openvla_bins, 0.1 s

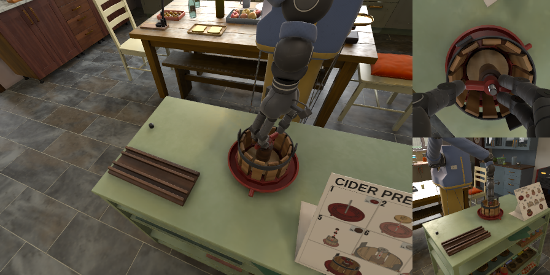R 206 -11 625, 9 64 76, -85 45 -28, 54, tips 0 -39 177, 15 37 178, -15 38 178. Camera 652, -9 -64 -77

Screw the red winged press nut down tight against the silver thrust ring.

128 128 128 128 128 128 62 128 125 128 128 126 128 128 126 128
